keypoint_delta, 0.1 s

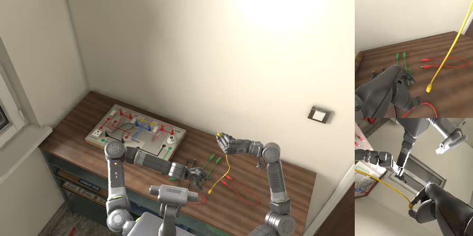R 205 1098 904, -53 10 84, -85 0 -53, 1, tips 13 35 124, 16 57 126, 7 45 63, -10 43 56, -22 42 51. L 156 1479 895, 41 86 -31, -45 -10 -89, 23, tips 15 -21 124, 15 -73 125, 6 -44 74, -10 -40 66, -21 -39 60. Base. Camera 2364, 1 74 68, 100 -2 0

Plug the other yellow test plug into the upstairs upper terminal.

R500500500497500497504500502t504515495i502485494m500500500r500500499l500500500 L526503487485504494488508502t500500500i500500500m500500500r500500500l500500500
